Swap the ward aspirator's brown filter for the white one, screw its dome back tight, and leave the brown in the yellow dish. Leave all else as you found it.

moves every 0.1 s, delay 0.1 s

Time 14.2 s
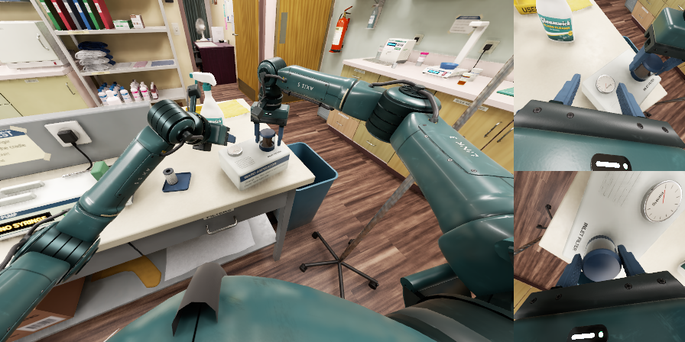C542 R509587377500600500406500533064e565536327 L473571365522561576596500472066e413578284

R500500500500561500500
R500500500500560501500
R500500500500560501500
R500500500500561500500
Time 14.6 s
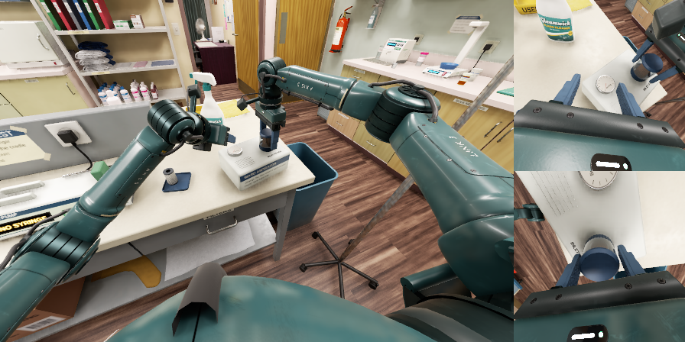C542 R509587377500600500464500593064e564536327 L473571365522561576596500472066e413578284

R500500500500561500500
R500500500500561500500
R500500500500561501500
R500500500500561501500
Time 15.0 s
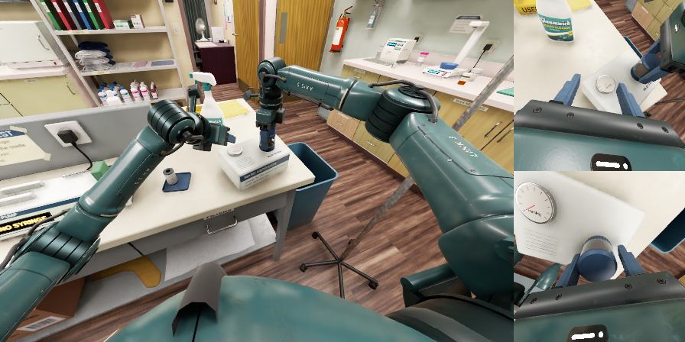C542 R509587377500600500548500588064e564536327 L473571365522561576596500472066e413578284

R500500500500560500500
R500500500500560500500
R500500500500561500500
R500500500500561500500
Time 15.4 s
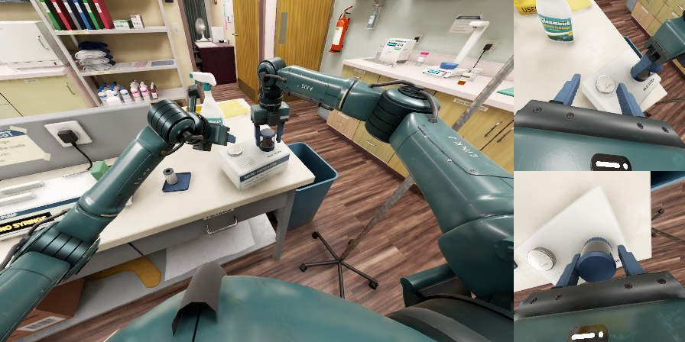C542 R509587377500600500598500521064e564536327 L473571365522561576596500472066e413578284

R500500500500561500500
R500500500500560500500
R500500500500560501500
R500500500500561501500
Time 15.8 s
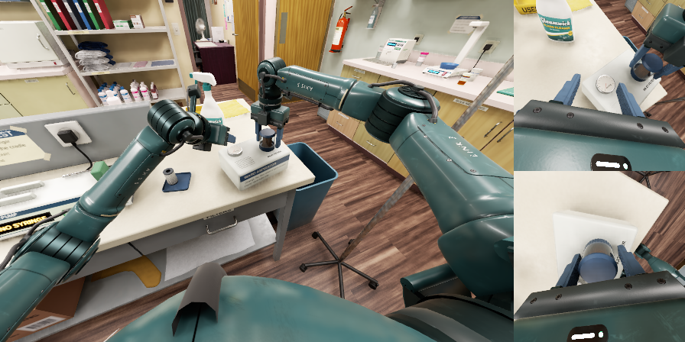C542 R509587377500600500579500439064e564536327 L473571365522561576596500472066e413578284

R500500500500561500500
R500500500500560500500
R500500500500561500500
R500500500500557501500
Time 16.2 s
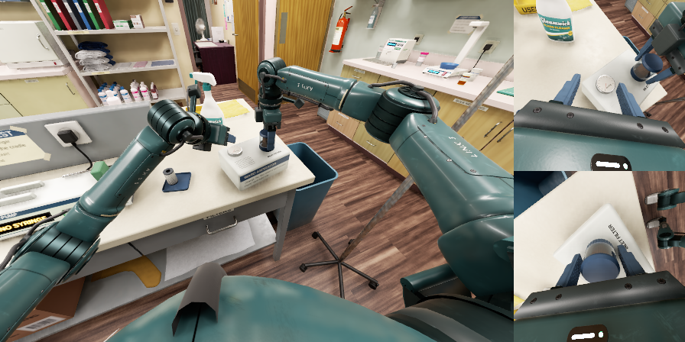C542 R509587377500600500505500400064e564536327 L473571365522561576596500472066e413578284

R497500499500538501500e499486499
R498500499500519500500e496471498
R496500497499508500500e491459495
R495501496498505500500e483454492
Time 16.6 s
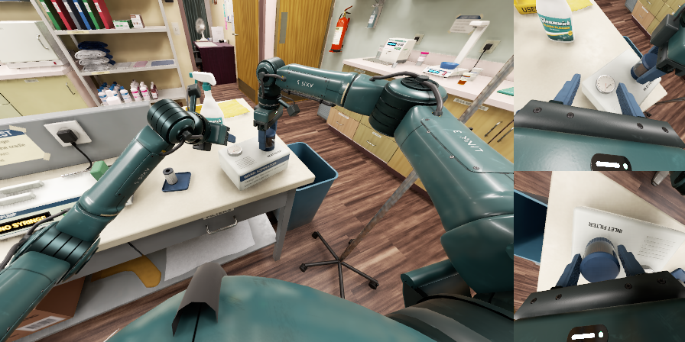C542 R508587377500600500450500413064e564530326 L473571365522562576596500472066e413578284

R500499500500507500500e481454489
R504498503501508500500e485466490
R504498502501508501500e492480493
R501501500500507501500e492489496
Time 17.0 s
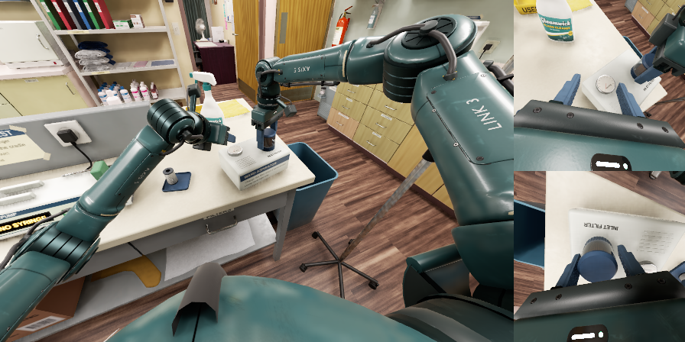C542 R508587377500600500441500419064e558513322 L473571365522561576596500472066e413578284

R499501499499507500500
R500500500499506500500
R500499500500505500500
R501500501500504500500
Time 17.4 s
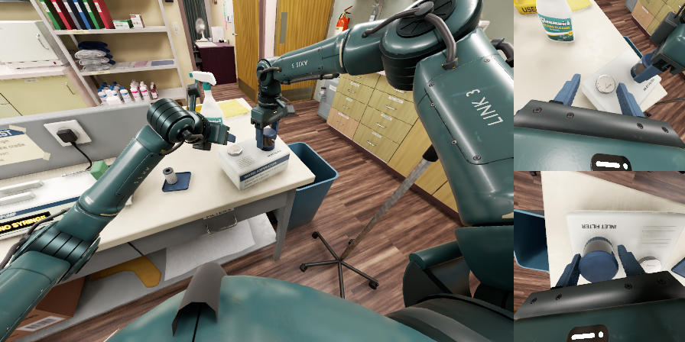C542 R509587377500600500433499426064e553508320 L473571365522561576596500472066e413578284

R500500501500503500500
hold
hold
hold
